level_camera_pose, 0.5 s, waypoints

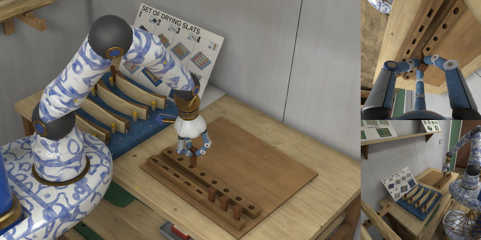R 54 1076 1275, 10 99 11, 68 -14 72, 14, tips 0 -12 143, 16 6 145, -15 6 145. Base. Camera 1240, 1 60 80, 100 -2 0
R513769569510599511568486572014t500500500i500500500m500500500 B500500500

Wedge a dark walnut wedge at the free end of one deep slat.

R495769616508599514555484582000i491498496m510498496
